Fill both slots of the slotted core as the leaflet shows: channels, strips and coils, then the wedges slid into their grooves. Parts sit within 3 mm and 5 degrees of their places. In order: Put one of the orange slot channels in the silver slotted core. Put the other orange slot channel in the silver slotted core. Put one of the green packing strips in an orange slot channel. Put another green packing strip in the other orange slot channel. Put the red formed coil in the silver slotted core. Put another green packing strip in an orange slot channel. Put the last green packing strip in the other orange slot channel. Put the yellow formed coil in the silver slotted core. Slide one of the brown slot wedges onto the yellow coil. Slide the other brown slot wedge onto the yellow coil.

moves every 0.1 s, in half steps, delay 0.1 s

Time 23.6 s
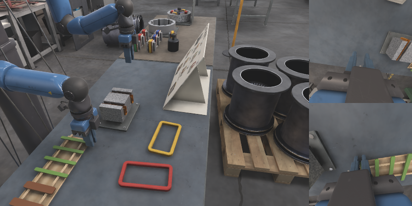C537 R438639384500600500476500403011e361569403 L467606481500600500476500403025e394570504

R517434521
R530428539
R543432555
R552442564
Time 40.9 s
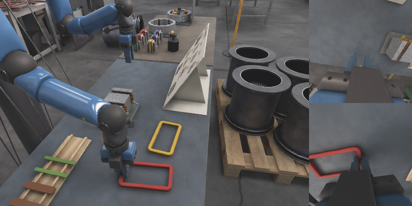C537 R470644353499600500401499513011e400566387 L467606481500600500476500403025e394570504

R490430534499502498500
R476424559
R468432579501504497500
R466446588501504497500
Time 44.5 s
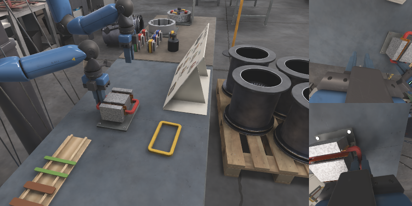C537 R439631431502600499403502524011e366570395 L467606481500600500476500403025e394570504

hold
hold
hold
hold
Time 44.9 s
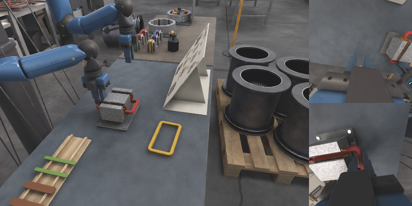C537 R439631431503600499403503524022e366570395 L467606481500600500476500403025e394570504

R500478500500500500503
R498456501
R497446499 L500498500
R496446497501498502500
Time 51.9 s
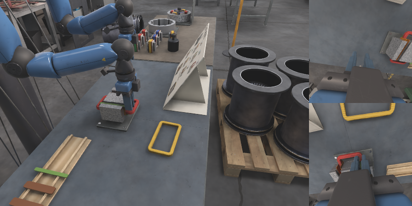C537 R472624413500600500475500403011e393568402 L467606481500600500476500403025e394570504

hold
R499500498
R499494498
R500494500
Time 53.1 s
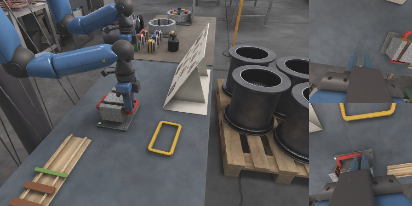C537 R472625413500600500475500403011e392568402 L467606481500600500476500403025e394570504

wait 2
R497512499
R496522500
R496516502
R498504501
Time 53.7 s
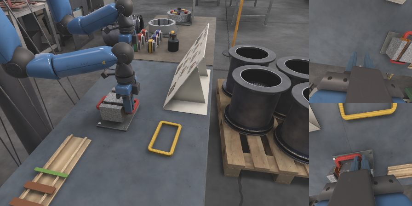C537 R471628413500600500475500403011e392568402 L467606481500600500476500403025e394570504

hold
hold
R500500500500500500511
hold
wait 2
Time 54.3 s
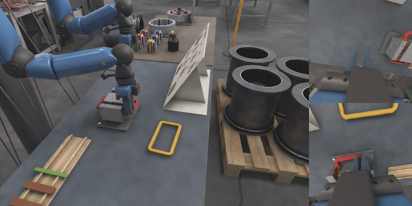C537 R471628413500600500475500403021e392568402 L467606481500600500476500403025e394570504

hold
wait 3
R504478498500500500503
R504454494
R490444476
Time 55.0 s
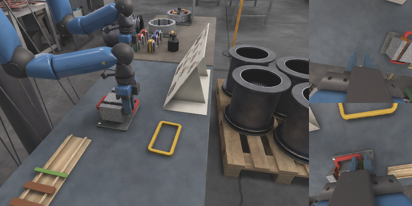C537 R472625413501600500475500403022e392568402 L467606481500600500476500403025e394570504

R473448455
R456462435
R444478418
R440492411
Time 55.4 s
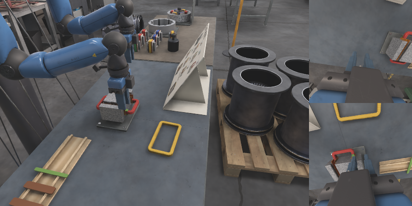C537 R465615401501600500475501403025e384570399 L467606481500600500476500403025e394570504

R440502411
R440510411
R440516411
R440522411
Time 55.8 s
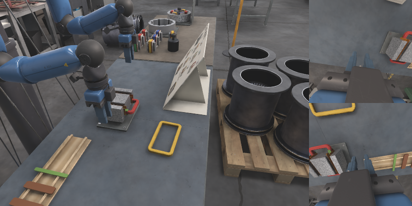C537 R453615384501600501475501403025e375570399 L467606481500600500476500403025e394570504

R441526413
R441532413
R444536414
R447544421
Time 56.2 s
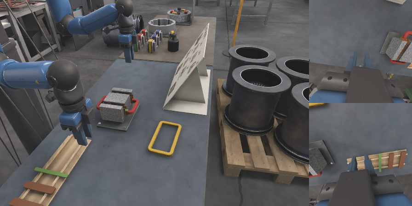C537 R439622363501600501475501403025e369570402 L467606481500600500476500403025e394570504

R452552430
R466552450
R481544471
R489524487
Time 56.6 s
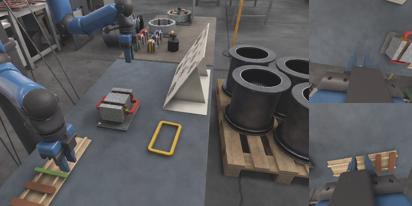C537 R430631350501600501475501403025e370570403 L467606481500600500476500403025e394570504

R496508497
hold
R500500500
R500502500
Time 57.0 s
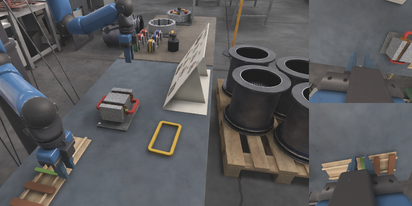C537 R429634349500600500475500403025e371570403 L467606481500600500476500403025e394570504

R500514500
R500526500
R500528500
R500524500
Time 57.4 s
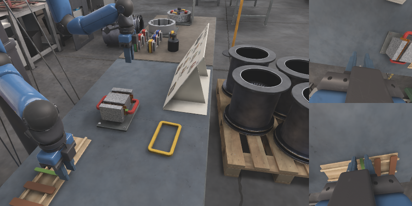C537 R429638349500600500475500403025e371570403 L467606481500600500476500403025e394570504

R500514500
R500504500
hold
hold
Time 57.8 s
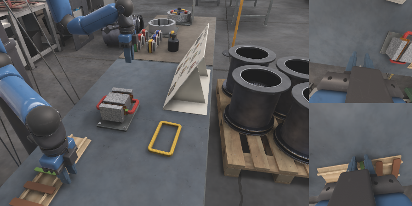C537 R429641349500600500475500403025e371570402 L467606481500600500476500403025e394570504

R500500500500500500475
hold
hold
hold
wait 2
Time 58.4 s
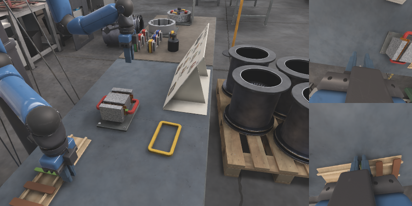C537 R429641349500600500475500403011e371570402 L467606481500600500476500403025e394570504

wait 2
R502476504
R505452511
R520446535
R533448562
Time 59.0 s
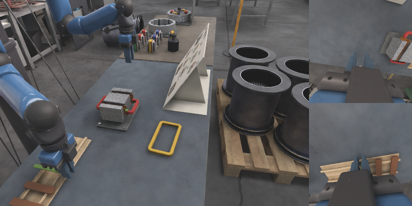C537 R430634351501600500475500403011e369570403 L467606481500600500476500403025e394570504

R543454577
R549462585
R551468589
R552472590
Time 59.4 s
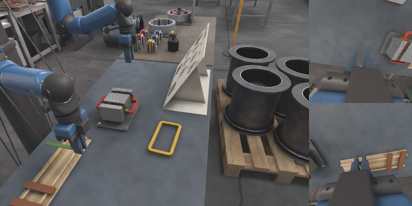C537 R440625368500600499475499403011e368570402 L467606481500600500476500403025e394570504

R553476592
R553478592
R553480594
R553482594
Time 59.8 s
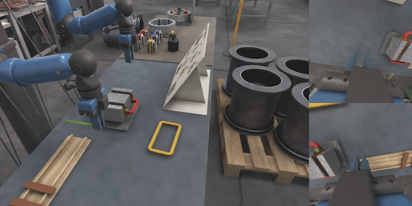C537 R452619388500600499475499403011e374570399 L467606481500600500476500403025e394570504

R553486594
R553488594
R555490593
R555494593
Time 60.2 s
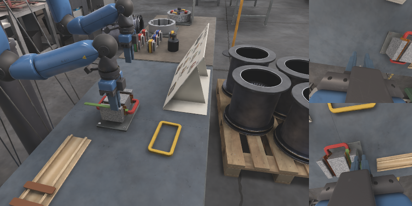C537 R463616409500600499475499403011e386569401 L467606481500600500476500403025e394570504

R553498592
R550504587
R537516564
R522524540
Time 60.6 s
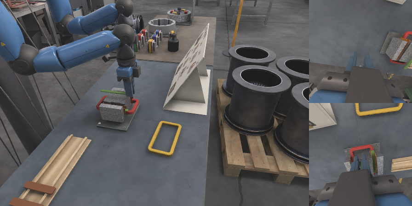C537 R474617429500600499475500403011e399566407 L467606481500600500476500403025e394570504

R512528519
R504526504
R500516500
hold
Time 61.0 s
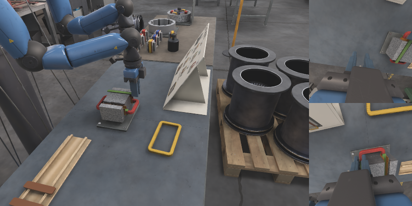C537 R476622432500600500475500403011e400566408 L467606481500600500476500403025e394570504

hold
hold
R502500499
R502502499
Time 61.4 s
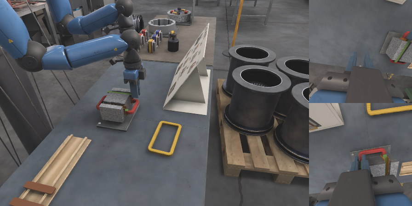C537 R476623432500600500475500403011e400566408 L467606481500600500476500403025e394570504

R500506500
R500510500
hold
hold
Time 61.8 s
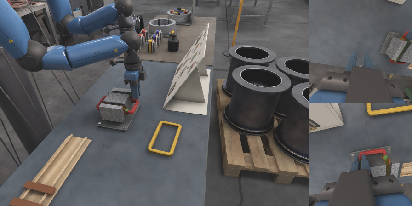C537 R477625432500600500475500403011e400566408 L467606481500600500476500403025e394570504

hold
hold
R498512501
R496522500
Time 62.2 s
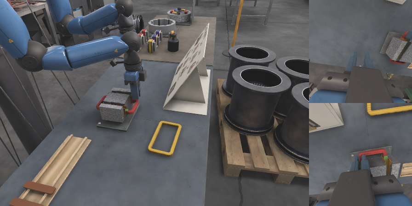C537 R477626432500600500475500403011e400566408 L467606481500600500476500403025e394570504

R496516500
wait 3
R500500500500500500511
hold
hold
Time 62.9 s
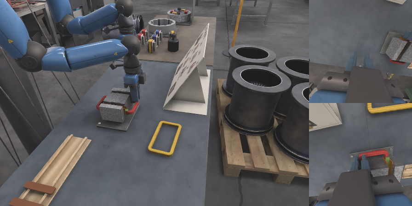C537 R476628432500600500475500403011e400566408 L467606481500600500476500403025e394570504

hold
hold
hold
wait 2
R506480499500500500508
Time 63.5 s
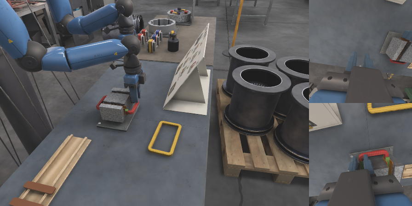C537 R476628432500600500475500403022e400566408 L467606481500600500476500403025e394570504

R510462493
R514462475500502500500
R519472453
R528482430500502500500
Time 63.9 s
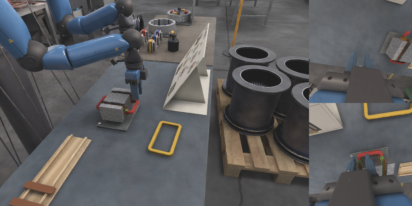C537 R479621427501600500474500403030e402566406 L467606481500600500476500403025e394570504

R535492413500504500500
R536502406
R536508406498502501500
R536514406498504501500
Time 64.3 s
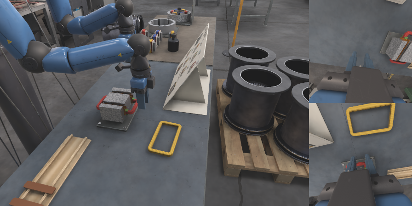C537 R487621406500600500472500404030e407564401 L467606481500600500476500403025e394570504

R534518407
R534522407499502498500
R535528409499504498500
R532538417
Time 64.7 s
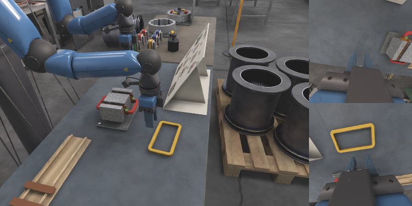C537 R494625388500600500470500405030e413561396 L467606481500600500476500403025e394570504

R529544428
R520544450498502501500
R510540475
R503524492499500498500
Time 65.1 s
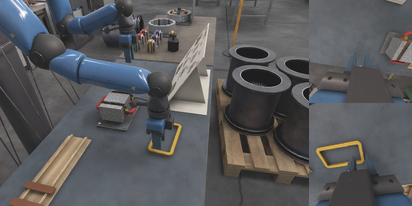C537 R500636374499600500468500405030e425554389 L467606481500600500476500403025e394570504

hold
hold
R500498500
R500502500
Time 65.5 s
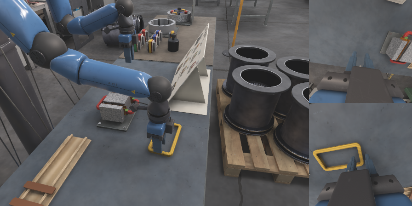C537 R500636374500600500469500405030e425554389 L467606481500600500476500403025e394570504

R500518500
R500532500
R500534500
R500528500
